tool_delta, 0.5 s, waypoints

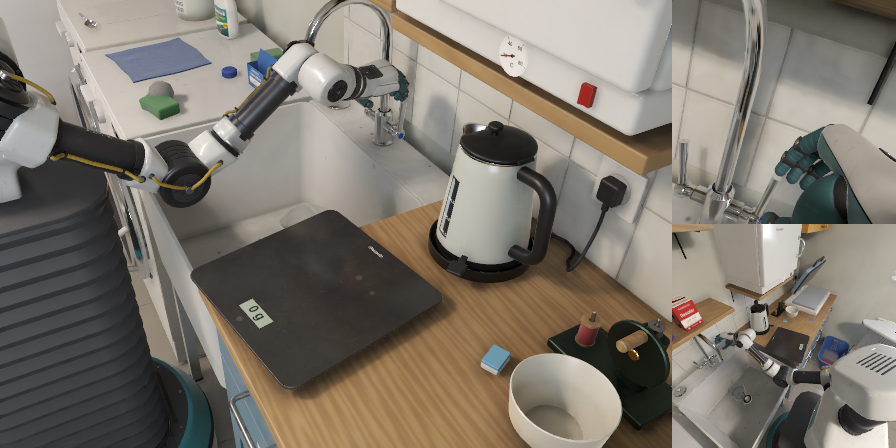R 91 576 1187, 18 82 55, 80 -45 41, 36, tips 15 21 124, 21 73 126, 4 73 125, -12 73 122, -27 75 109. Camera 1605, 0 61 79, 100 0 0

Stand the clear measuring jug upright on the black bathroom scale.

R499478493503501487491t501505500i500496500m500498499r500499500l500499500
